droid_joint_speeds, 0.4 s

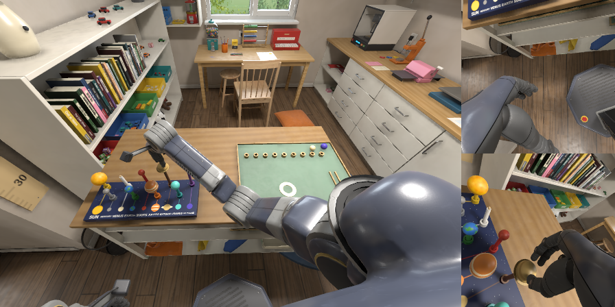R joints -15 46 -16 71 2 -79 17, 609 20 204, 0 0 -100, 97 23 0, 22, tips 15 28 124, 24 66 125, 6 65 126, -10 40 66, -21 39 60. L joints 10 -25 0 140 0 -110 0, 187 214 136, -52 -9 -85, -84 -14 53, 96, tips 15 12 123, 21 -106 124, 4 -106 125, -13 -107 122, -28 -104 102. Torso joints 649. Base. Head -26 48. Camera 103 -34 728, 60 -30 -74, -45 -90 0

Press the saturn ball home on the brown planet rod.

[0.00, 0.00, 0.00, 0.00, 0.00, 0.00, 0.00, 0.93, 0.001, 0.021, -0.007, -0.004, -0.013, -0.002, -0.001, -0.015, -0.005, 0.000, 0.000, -0.003, 0.000, 0.000, 0.000, 0.00, 0.00, 0.00, 0.00, 0.00, 0.00, 0.00, 0.00, 0.000, 0.000, 0.000, 0.000, 0.000, 0.000, 0.000, 0.000, 0.000, 0.000, 0.000, 0.000, 0.000, 0.000, 0.000, 0.000, 0.000, 0.000, 0.000, 0.00, 0.00]
